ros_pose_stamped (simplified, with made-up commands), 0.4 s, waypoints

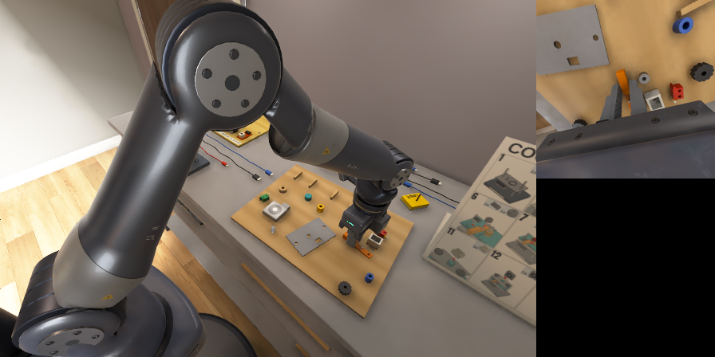R 490 -267 28, 0 0 -100, 97 -23 0, 15. Base. Camera 99 -297 522, 60 44 -67, 59 -81 0
pose: {position: {x: 0.4901, y: -0.2668, z: 0.0281}, orientation: {x: -0.785, y: -0.619, z: 0.000, w: 0.003}}
gripper: {position: 0.0148}
base: {forward: 0.0000, left: 0.0000, turn_left: 0.000}

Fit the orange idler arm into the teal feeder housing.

pose: {position: {x: 0.4901, y: -0.2668, z: 0.0321}, orientation: {x: -0.786, y: -0.619, z: 0.001, w: 0.005}}
gripper: {position: 0.0005}
base: {forward: 0.0000, left: -0.0001, turn_left: 0.000}
